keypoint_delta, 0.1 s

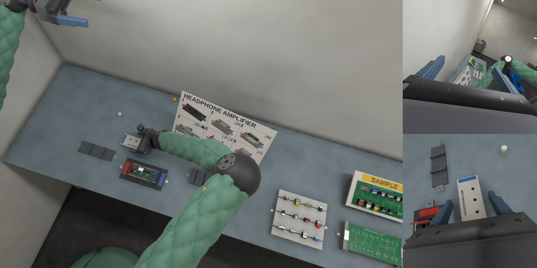R -241 1189 458, -68 70 22, 31 0 95, 82. L -279 569 612, 99 7 -11, -10 -14 -99, 110. Camera 1230, 5 92 39, 100 -5 0

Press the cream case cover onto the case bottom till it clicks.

R495512502500501500500501500 L500500500500500501500500501
